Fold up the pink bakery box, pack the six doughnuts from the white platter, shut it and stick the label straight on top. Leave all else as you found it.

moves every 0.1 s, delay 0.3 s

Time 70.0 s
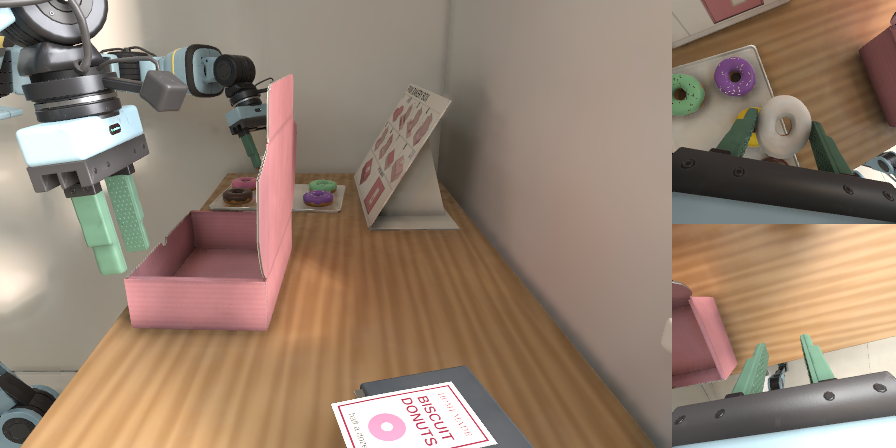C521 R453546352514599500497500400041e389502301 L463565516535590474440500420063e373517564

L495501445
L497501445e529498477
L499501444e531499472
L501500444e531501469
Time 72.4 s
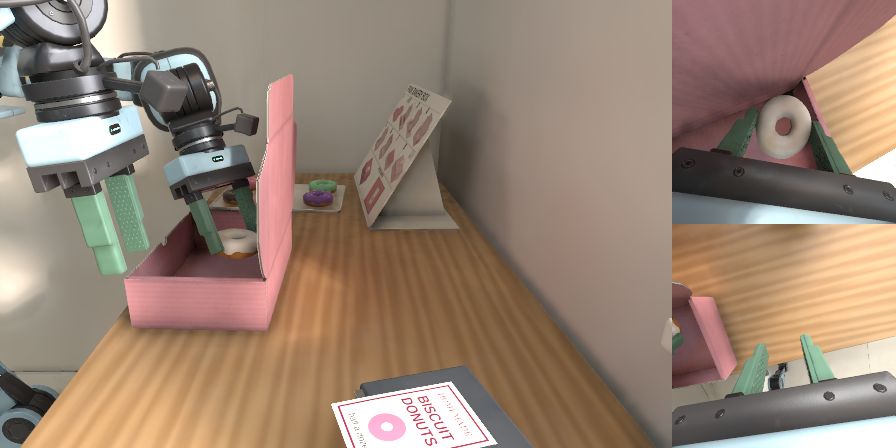C521 R453546352514599500497500400041e389502301 L467568407535590474440500420062e416518492

L500539500e497518497
L500528500500500499517
L500514500
L499504500500500500500
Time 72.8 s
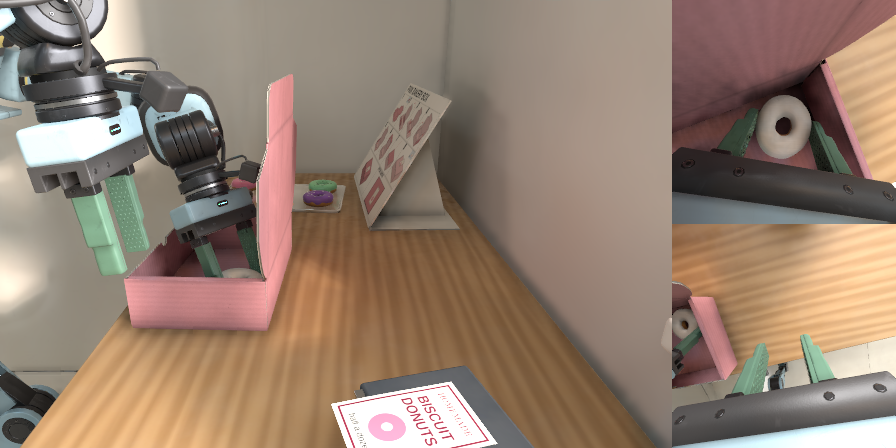C521 R453547352514599500497500400041e389502301 L467585407535590474441500419062e414527491

hold
hold
hold
hold
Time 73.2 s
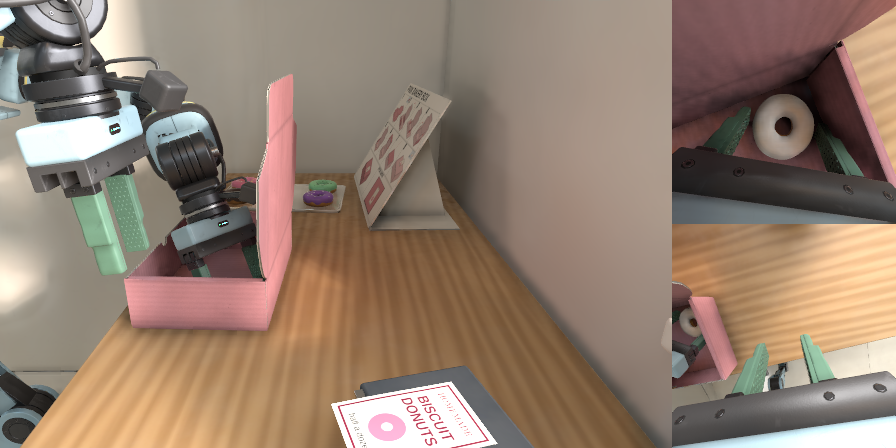C521 R453546352514599500497500400041e389502301 L467590407536590474441500419079e414530490

hold
L501499501
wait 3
L500488499
L500475499
L499460500
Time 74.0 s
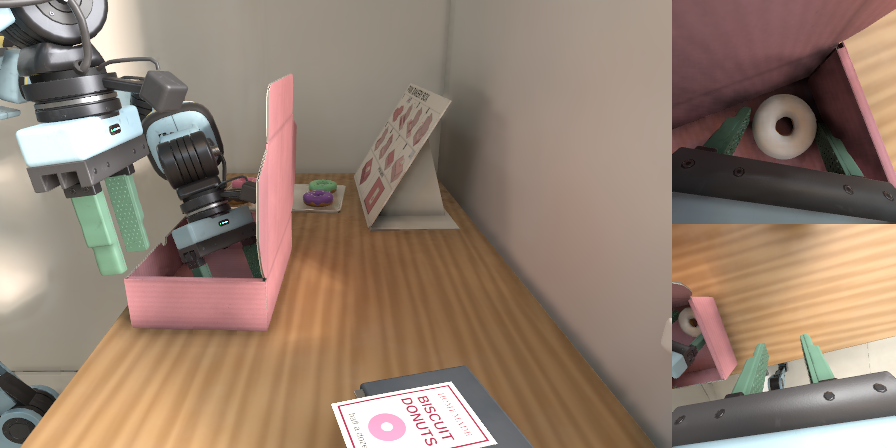C521 R453546352514599500497500400041e389502301 L467590407536590474441500419079e414530491

L498453502e504474505
L498453512500501500500e503473515
L497462525
L495478540500502501500
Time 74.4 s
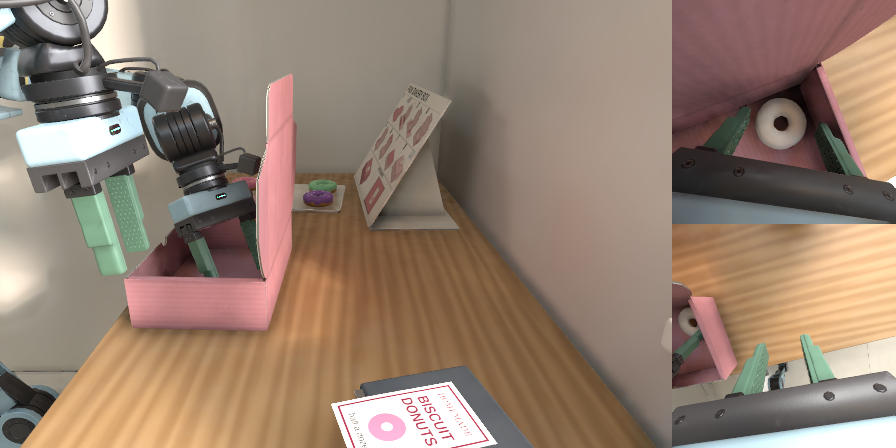C521 R453546352514599500497500400041e389502301 L467577407536590474441500419079e415526492

L494492549
L493500554500502500500e488500552
L493502554501503500500e485499550
L493501554501503501500e482500547
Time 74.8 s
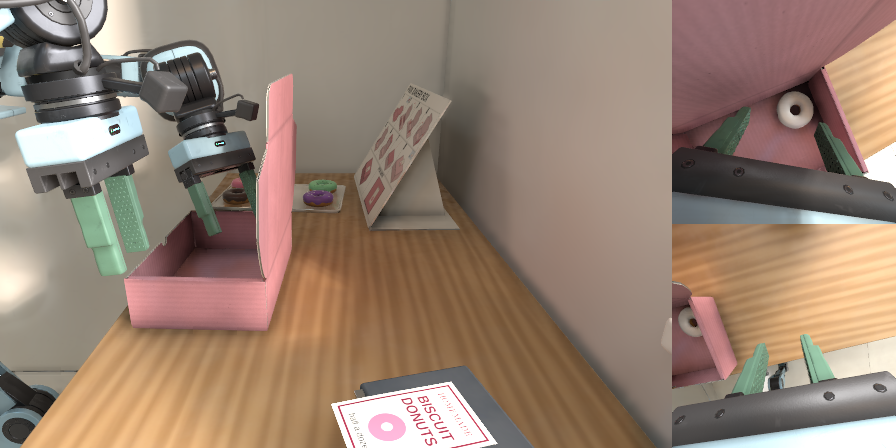C521 R453547352514599500497500400041e389502301 L466563420535590473439500421079e415517503

L493501553500502501500e479501546
L494501554500502500500e477501543
L494501554500503500500e475501540
L496500554e473499538
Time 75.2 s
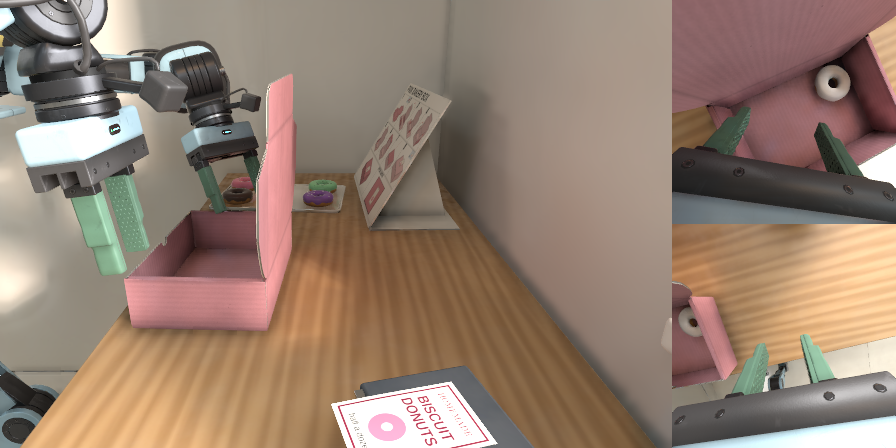C521 R453546352514599500497500400041e389502301 L462564444534590472436500423079e409517524

L499500554500502501503
L505500553501502501500
L511500552501502500504
L517501550500502500500
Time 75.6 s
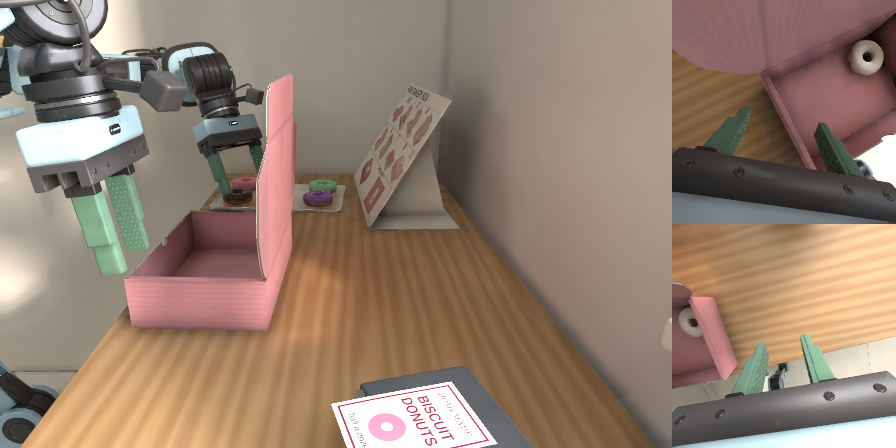C521 R453547352514599500497500400041e389502301 L460564467533590471434500425080e398517543

L523500549500502500504
L527500547500502500500e497497503
L529500546500502500504
L530499545500502500500
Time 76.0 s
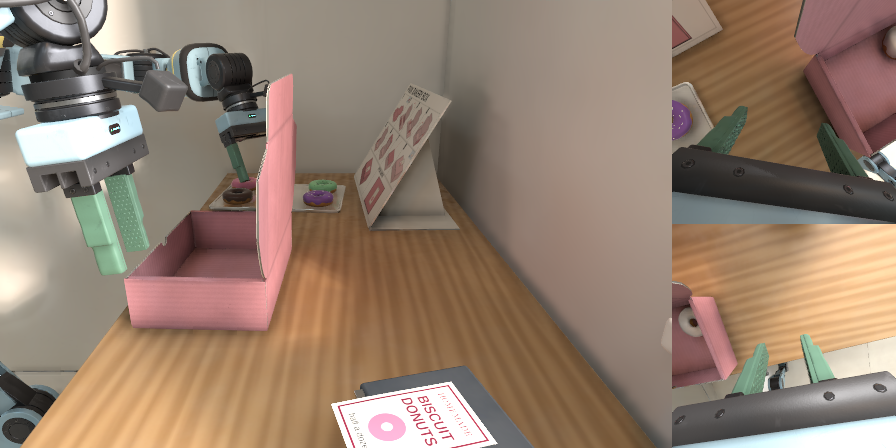C521 R453546352514599500497500400041e389502301 L466564489532590470431500427090e388518553

L529500545501502500504
L530501545501502499500
L528505543501502499500
L522517535
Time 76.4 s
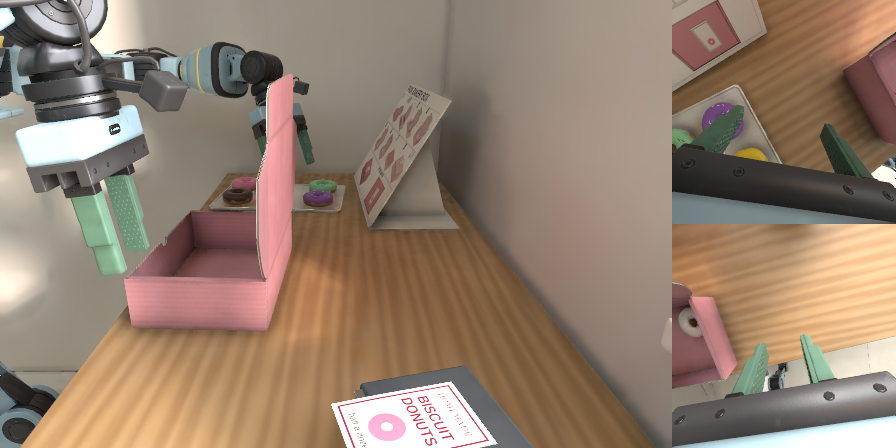C521 R453546352514599500496500400041e389502301 L479564509530590469429499430098e389518552

L515529525
L508534514
L504530506e504510493
L501518502e502504497
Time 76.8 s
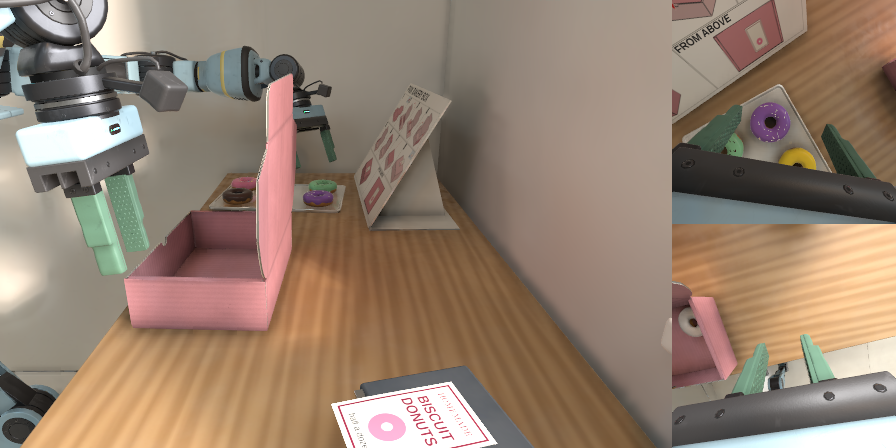C521 R453546352514599500496500400041e389502301 L489569526529590469427500431098e395519546

L500506500500500500500
hold
hold
L500512498501500500495
